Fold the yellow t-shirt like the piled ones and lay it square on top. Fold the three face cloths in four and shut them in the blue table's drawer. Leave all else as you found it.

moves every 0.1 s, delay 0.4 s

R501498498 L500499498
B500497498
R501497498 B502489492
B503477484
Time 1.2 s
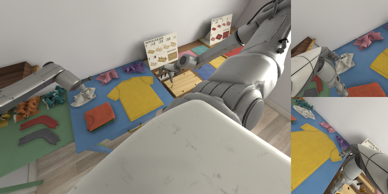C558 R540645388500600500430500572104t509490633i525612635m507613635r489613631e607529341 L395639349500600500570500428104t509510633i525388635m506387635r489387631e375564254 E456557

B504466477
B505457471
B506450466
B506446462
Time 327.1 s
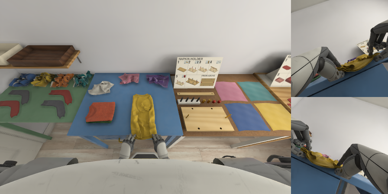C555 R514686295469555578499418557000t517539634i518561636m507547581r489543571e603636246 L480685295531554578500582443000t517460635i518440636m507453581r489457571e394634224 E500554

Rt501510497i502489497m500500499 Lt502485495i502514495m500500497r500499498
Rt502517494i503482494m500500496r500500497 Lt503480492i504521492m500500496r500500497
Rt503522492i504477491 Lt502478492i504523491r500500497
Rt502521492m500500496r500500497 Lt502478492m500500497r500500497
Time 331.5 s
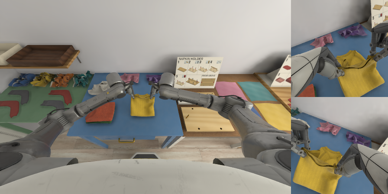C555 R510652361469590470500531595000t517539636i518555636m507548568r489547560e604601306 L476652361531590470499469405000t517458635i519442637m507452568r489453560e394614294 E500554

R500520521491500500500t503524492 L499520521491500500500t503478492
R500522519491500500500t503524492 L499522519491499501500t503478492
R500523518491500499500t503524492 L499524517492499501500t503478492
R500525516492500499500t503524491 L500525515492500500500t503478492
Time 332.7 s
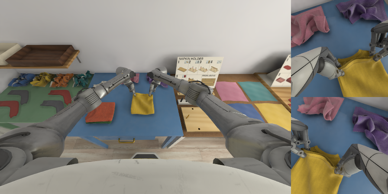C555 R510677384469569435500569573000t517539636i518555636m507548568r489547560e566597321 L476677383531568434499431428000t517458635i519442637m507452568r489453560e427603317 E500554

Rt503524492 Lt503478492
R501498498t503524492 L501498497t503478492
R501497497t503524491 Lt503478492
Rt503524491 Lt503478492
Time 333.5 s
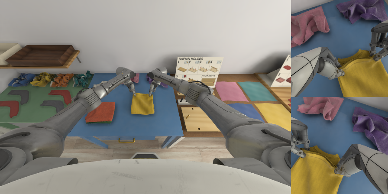C555 R510677384469570435500568573000t517539636i518555636m507548568r489547560e566597322 L476677384531569435500432427000t517458635i519442637m507452568r489453560e426603317 E500554

Rt503524491 Lt503478492
Rt503524491 Lt503478492
Rt503524491 Lt503478492
R501499500t503524492 L499499499t503478492
R500501505501500500500t503524492 L499500500501499500500t503478492
R499501507502500500500t503524491 L499501500502499500500t503478492
R499500504t503524491 L499500500t503478492
Rt503524491 L500499499t503478492
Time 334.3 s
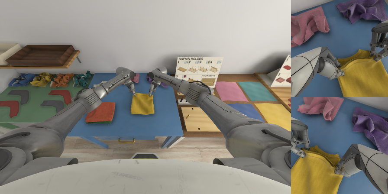C555 R510677384469570435500568573000t517539636i518555636m507548568r489547560e566597322 L476677384531569435500431427000t517458635i519442637m507452568r489453560e426603317 E500554

Rt503524491 Lt503478492
Rt503524491 Lt503478492
Rt503524491 Lt503478492
Rt503524491 Lt503478492
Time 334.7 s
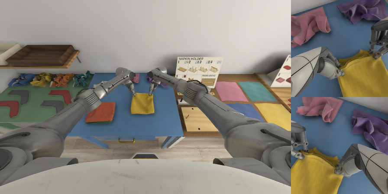C555 R510678387469570436500567574000t517539636i518555636m507548568r489547560e563596323 L475678384532570436500433426000t517458635i519442637m507452568r489453560e426604317 E500554

R500498497t503524492 Lt503478492
Rt503524492 Lt503478492
Rt503524491 Lt503478492
Rt503524491 Lt503478492
Rt503524491 Lt503478492
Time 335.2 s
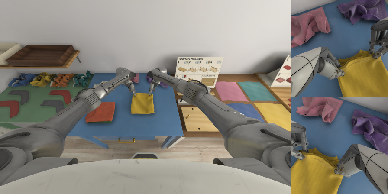C555 R510678387469571436500567574000t517539636i518555636m507548568r489547560e562596323 L475678384532570436500433426000t517458635i519442637m507452568r489453560e426604317 E500554

Rt503524491 Lt503478492
Rt503524491 Lt503478492
R501498497t503522492i504481492r500499501 L500498497t502480493i502520492r500501500
R501498495t502514495i502490496m500499505r500498504 L500498496501500500500t501488495i500512495m500501505r500502504
R501497495501500500500t501507498i500499499m500499506r500499507 L500497495t501496498i499504498m500502508r500503508
R501497495t500500499i499506500m500498509r500498509 L500497496501501500500t500503499i496497499m500501507r500500508
R501497496501500500500t501503499i500502500m500499508r500498507 L500497497501501500500t500499499i499500499m500500507r500501506
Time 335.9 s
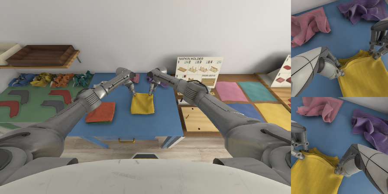C555 R510678386469571436500567574000t517539636i518555636m507548568r489547560e563596322 L475678384532570436500433426000t517458635i519442637m507452568r489453560e426604317 E500554

Rt500499499i500505499m500500503 L500497498501500500500t500502499i499497499m500499505r500501504
R501497500503500500500t500500499i500502499m500500502 L499497501503500500500m500500502
R500496504506500501500t499496499i499505499m500501502r500500501e506498501 L499496507506500500500t499506500i499494499m500500502
R500495507509500501500t500498500i500502500e508498500 L500496511509500500500t499503500i499497500
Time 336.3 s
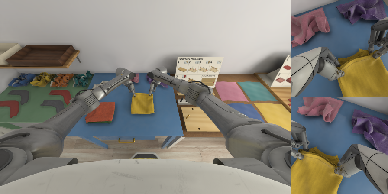C555 R510677385470571437500566575000t517540635i517560636m507546576r489545568e566597322 L475677383531571437500434425000t517459635i518440636m507453575r489455568e424605316 E500554

R500494509510500500500t499495500i499504500 L501495513510500500500t499505500i499495500
R501491508511500500500t499496500 L501492511511500500500
R500486505513500500500t499493500i499506500 L500486507514500500500t499506500i499494500
R501481502515500500500t500497500i500503500 L500481503515500500500t500503500i500497500
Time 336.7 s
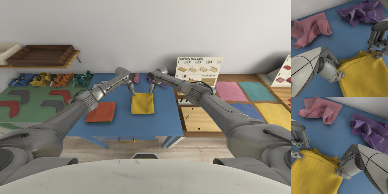C555 R510676387469575441500562579001t517539634i517564635m507547580r489543571e569597321 L475676386531575441500438421002t516463634i517436635m507453580r489457571e422605315 E500554

R500479499515500500500t499495500i499505500 L500478500515499500500t499505500i500494500
R500480497515500501500t500497500 L500479498515499500500t500502500i500497500e479505488
R500483494516500501500 L500483495516500500500t500502500
R500486491517500501500t500501500i500500501 L501486491517500500500t500498500
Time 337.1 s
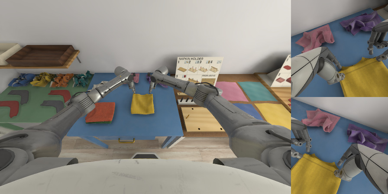C555 R510673391470584455500547588009t516533634i517568635m507547581r489543571e576597320 L475673391531584456500454411010t516468634i516432635m507453580r489457571e418607312 E500554

R499488487517500501500t500501500 L501487487518500499500t500493499i500505499m500500499r500500499
R499491487514500501500i500499500 L501490487514500499500t500499500i500501500m499500500r500500501
R499495492508500500500 L500495492507500500500t500497500i500502500m500500499r500499500
L501499498502500500500t500493498i501507498m500500497r500499498
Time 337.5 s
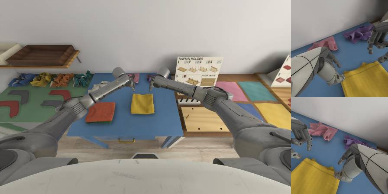C555 R510665391470592476500525597014t515530634i516571635m507547581r489543571e587600315 L475665391530592477501475403014t515470634i517428635m507453580r489457571e408609306 E500554

Lt500502500i500498500m500500501r500500499
L500500500t499504501i499498501m500500501r500501501
hold
Lr500500501
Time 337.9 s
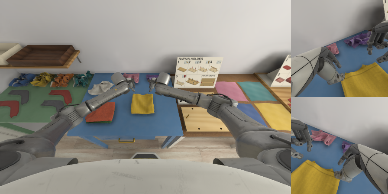C555 R510662389469595492500508600012t515530634i516570635m507547580r489543571e594605310 L475662389530595492500492400009t516467634i517430635m507453580r489456571e402615299 E500554

R501499498 L500498497
hold
hold
hold
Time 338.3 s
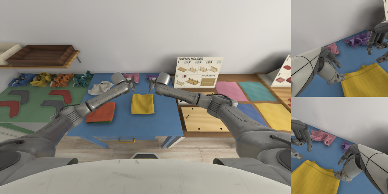C555 R510662388469595492500509600012t515531634i516570635m507547580r489543571e594605309 L475662388531595492500491400012t515469634i516429635m507453580r489457572e402615298 E500554

R499501496501494501500t500501500i500499500e504494503 L501500490501499500500
R499502494502487501500t500506499i501495499m500500498r500500498e508492502 L502502480503498501500t500499500
R500502494503484501500t500501500i500499500m499500500r500500499e508492502 L503504475503498502500
R499503493504483501500t500505499i500495499m500500498r500500499e507491503 L504504476503498502500i500501500
R499504494503484501500t499498501i499502501m500500501r500500501 L504504476502498501500
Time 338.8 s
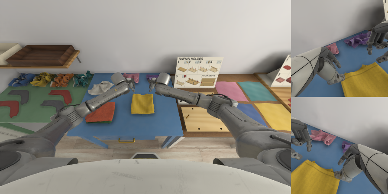C555 R510662388469595492500509600012t515530634i516570635m507547580r489543571e594605309 L475662388531595492500491400012t515470635i516429636m507453580r489457571e402615298 E500554

R499504494503484502500 L503504477502498501500
R499503495503484502500 L503504478503498501500
R499503494503484501500 L504504478503498502500t500499500i500501500
R499503493503484501500 L503504478502498502500
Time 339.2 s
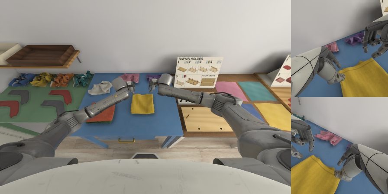C555 R509664386470595489479504598008t516534634i517568635m507547580r489544570e598602310 L476663380529596497504496400012t515469635i516429636m507453580r489457571e401620291 E500554

R499502494503484501500t500501500i500499500 L503504479502498501500i500501500
R499503495503484501500 L502504480503498501500e500507487
R499503495503484501500 L502504481503498502500i500501500
R499503495502484501500 L502504482502498502500
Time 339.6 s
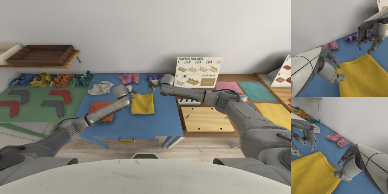C555 R509666384472595486456500590011t515532635i516569636m507547580r489544571e600597311 L477665371527596501507500400011t515469635i516430636m507453580r489457571e401625283 E500554

R500502496502484501500 L503503483502498501500t500499500
R500502496503484501500 L503504484503498501500
R499502496503484501500t500501500i500499500 L502504485503498501500i500501500
R498502495503484501500 L502503487502497501500
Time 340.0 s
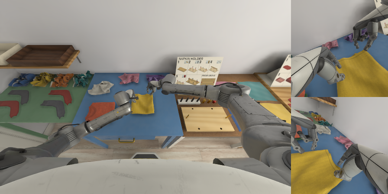C555 R508668382474595485436495577009t516533635i516569636m507547580r489544571e600589316 L478667363525597506510504401010t515468635i516431636m507453580r489457571e400629277 E500554

R498502495503483500500 L502503489502497502500
R499503495503483500500 L502504490503498502500
R499503497503483501500 L501504491503498501500t500499500i500501500
R499503497503484501500 L501503493503498501500
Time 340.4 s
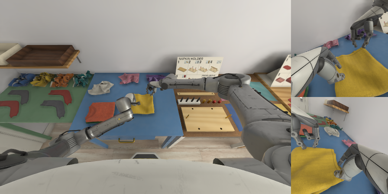C555 R508669381476596483420491560009t516533635i516568636m507547580r489544571e597582321 L479669356523597510513508401009t516467635i517431636m507453580r489457571e402632270 E500554

R499503498503484501500 L501504494502498502500
R500508498502487500500 L501509496502498501500
R499514498501491500500e478509502 L500515498e502502497
R499520498501496500500e478511501 L500520499e502501498
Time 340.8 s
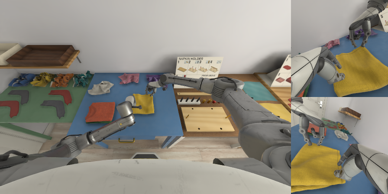C555 R508671380479596482408488538008t516534635i516568636m507547580r489544571e592588320 L480671353521597515517512402008t516467635i517432636m507453580r489457571e404635266 E500554

R500522500e479513499 L500522499e503502497
R501515499 L500515498e503502498
hold
L500500499
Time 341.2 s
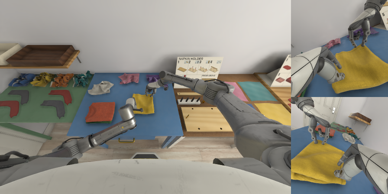C555 R508675379482596481403485520008t516534635i516568636m507547580r489544571e585593321 L480675351519597518519515403007t516466635i517433636m507453580r489457571e405636263 E500554

Lt500501500
hold
hold
R500500499 L500500499501500501500
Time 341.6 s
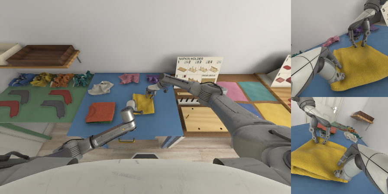C555 R508681379482597481403485519008t516534635i516568636m507547580r489544571e581596320 L480681351519597518519515403007t516465634i517433636m507453580r489457571e406637262 E500554

R500500500
Rt500500499 L500500499500500500500t500501500
Lt500502500
hold
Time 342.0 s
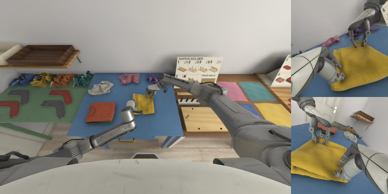C555 R508681379482597481403486519007t516534635i516568636m507547580r489544571e581596320 L480681351519597518519515403007t516466634i517433636m507453580r489457571e406637262 E500554

Rt500499500
hold
Rt500499501
hold
Rt500499501
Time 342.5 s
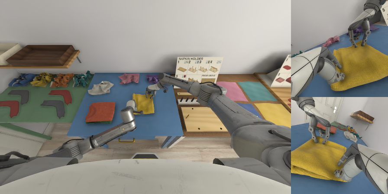C555 R508682380482597481403486519007t516534634i516568636m507547580r489544571e580596320 L480681351518597518519515403007t516466634i517433636m507453580r489457571e406637262 E500554

R500500499
L500501499
Lt500502501
R501499497500501500500t500498500 L500500499500501500500
R503499493500505500500 L498500500500505500500
R505500489500508500500 L497500500500509500500
R507499487501510501500 L496500500500511500500
R507499486501511501500 L496501500500511500500
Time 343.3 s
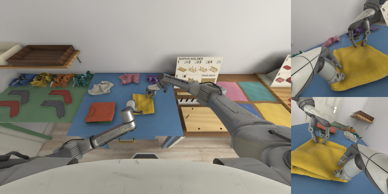C555 R508682380482597481403486519007t516534634i516568636m507547580r489544571e580596321 L480681351519597518519515403007t516466634i517433636m507453580r489457571e406637262 E500554

R506500486500511500500 L496501501500511500500
R505501487500511500500 L496500501500511500500
R505501487500511500500t500498501 L496500501500511500500
R505500487500510500500 L496501501501511500500
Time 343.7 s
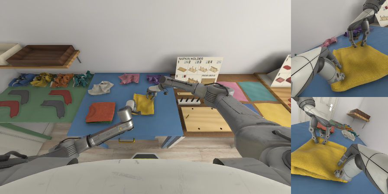C555 R509681376480597484405485529007t516534634i516568636m507547580r489544571e589595318 L479681351520597516508515401007t516466634i517433636m507453580r489457571e401635263 E500554

R505500486500510501500 L497501501501510500500
R504501486500510501500 L497501502500510500500
R504501485500511500500 L498501502500511500500
R504501485500511500500 L498501502500511500500
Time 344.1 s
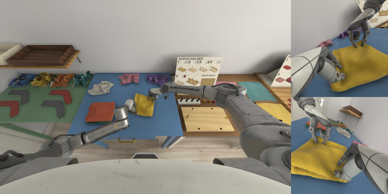C555 R512682372478597487411486544007t516534634i516568636m507547580r489544571e599591316 L478682352522597513493514401007t516466634i517433636m507453580r489457571e394630266 E500554

R504502486501511500500 L498501501500511500500
R503502487501511500500 L498501502500511500500
R503502487501511500500 L498501503500511500500
R503502487500511500500t499497501 L499501502500511500500
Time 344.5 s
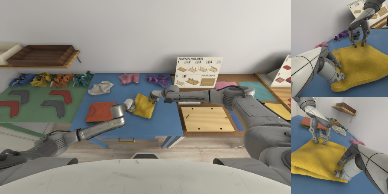C555 R513682367476597490419486556007t516534634i516568636m507547580r489544571e606593310 L477682353524597510478515404007t516466634i517433636m507453580r489457571e389625270 E500554

R503502487500511500500 L499501502500511500500
R503502487500511500500 L499501502500511500500
R503503487501511500500t499496500 L499501503500511500500
R502502487501511500500 L500501503500511500500
